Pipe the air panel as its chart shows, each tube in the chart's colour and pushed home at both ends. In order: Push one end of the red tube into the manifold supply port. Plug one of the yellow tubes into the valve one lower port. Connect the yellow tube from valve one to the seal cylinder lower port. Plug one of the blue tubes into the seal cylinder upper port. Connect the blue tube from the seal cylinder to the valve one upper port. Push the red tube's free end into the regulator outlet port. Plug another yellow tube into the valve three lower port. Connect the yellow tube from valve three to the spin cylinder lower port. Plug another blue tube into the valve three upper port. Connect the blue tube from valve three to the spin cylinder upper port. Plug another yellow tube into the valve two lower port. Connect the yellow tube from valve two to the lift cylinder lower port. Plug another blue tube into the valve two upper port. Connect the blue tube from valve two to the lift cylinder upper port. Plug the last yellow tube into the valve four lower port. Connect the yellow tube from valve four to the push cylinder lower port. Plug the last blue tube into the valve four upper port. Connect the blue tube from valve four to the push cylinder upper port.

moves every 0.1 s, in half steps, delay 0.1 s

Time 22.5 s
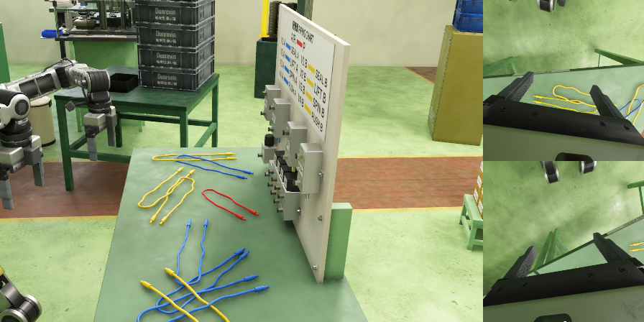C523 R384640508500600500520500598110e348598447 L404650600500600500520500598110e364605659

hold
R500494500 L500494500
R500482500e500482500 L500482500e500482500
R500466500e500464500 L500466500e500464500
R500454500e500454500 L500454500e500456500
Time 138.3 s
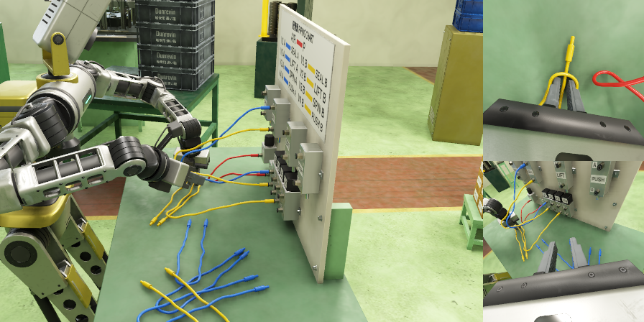C523 R483622503552551568579500439027e387607442 L469690636503598520599500486014e427623682

L502498528
L503500525
L503500516
L501500506
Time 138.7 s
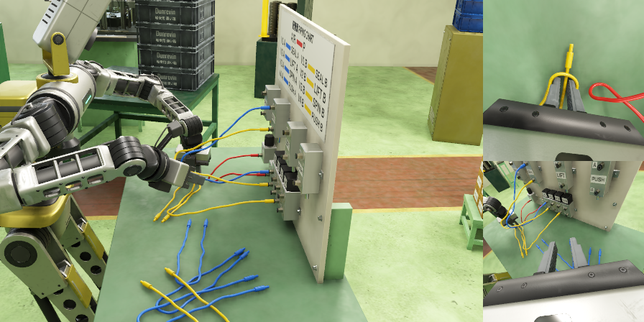C523 R483622503552551568579500439027e387607442 L470690641503598520599500487014e424622685

hold
hold
hold
hold
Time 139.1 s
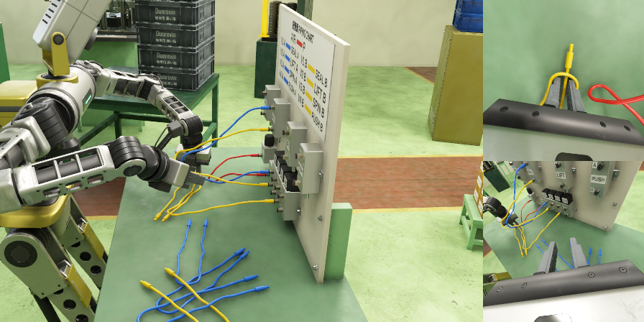C523 R483622503552551568579500439027e387607442 L470690642503598520599500487014e424622686

hold
L501502508502496499500
L503502516502492499500
L505502520500492500500
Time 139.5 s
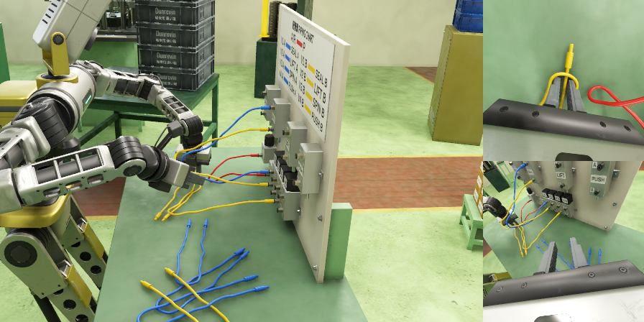C523 R483622503552551568579500439027e387607442 L470690643503598521599500488014e424622686

L505502520500492500500
L501502513
Le501492502
hold
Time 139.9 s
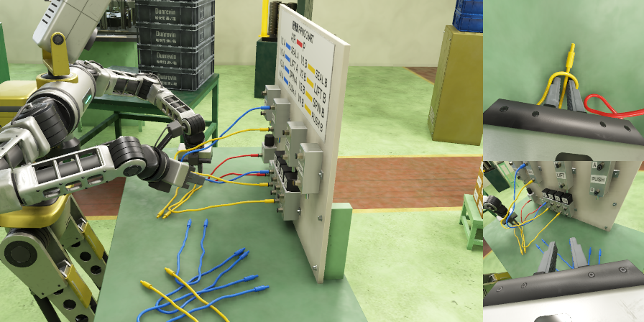C523 R483622503552551568579500439027e387607442 L471690646502598521600499493014e422621687

hold
hold
L501502502500500500486
hold
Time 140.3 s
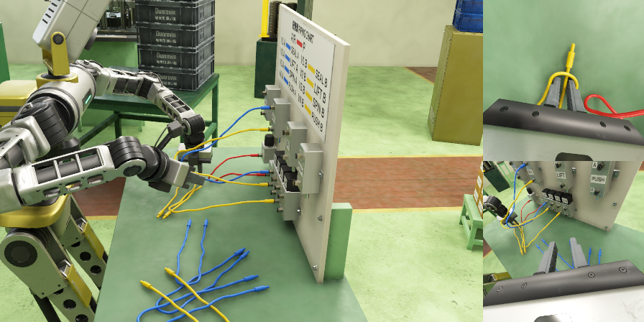C523 R483622503552551568579500439027e387607442 L471690646502598521600500493014e423620687

hold
hold
hold
hold
